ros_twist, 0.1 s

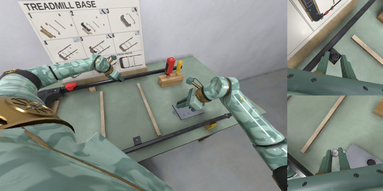R 500 34 121, -5 51 -86, 99 10 0, 18. L 520 475 93, 51 -9 -86, -18 -98 0, 30. Base. Head 32 50. Camera 147 41 551, 54 34 -77, 53 -85 0

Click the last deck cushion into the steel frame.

right_twist: {linear: {x: -0.175, y: 0.066, z: -0.013}, angular: {x: 0.00, y: 0.00, z: 0.53}}
right_gripper: {position: 0.000}
left_twist: {linear: {x: -0.046, y: 0.005, z: 0.070}, angular: {x: 0.00, y: 0.00, z: 0.00}}
left_gripper: {position: 0.030}
cmd_vel: {linear: {x: 0.000, y: 0.000}, angular: {z: 0.00}}
head: {pan: 0.00, tilt: 0.00}
